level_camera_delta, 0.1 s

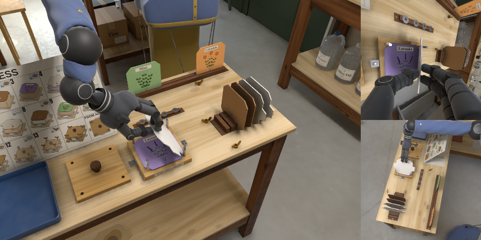R -86 630 615, 57 77 29, 67 -64 37, 1, tips 0 -15 176, 15 9 177, -15 8 178. Base. Camera 1626, 0 70 71, 100 0 0

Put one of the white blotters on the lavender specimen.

R500500500500500500506t500497500i500503500m500503500
